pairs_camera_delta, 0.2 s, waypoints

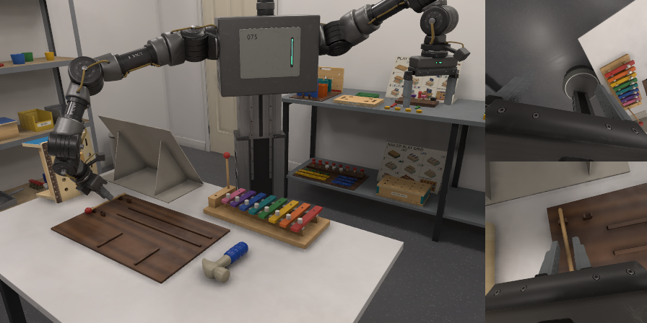R -481 121 1377, 35 58 73, 83 18 -53, 24. L 504 -164 1061, 3 93 36, -99 7 -12, 110. Base. Camera 643, -3 -93 -36

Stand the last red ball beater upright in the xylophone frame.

R: position x=+0 y=+18 z=+7 rotation rx=+0.0 ry=+0.0 rz=+0.1 | L: position x=+0 y=+0 z=+0 | base forward=+0 left=+0 turn_left=+0.1
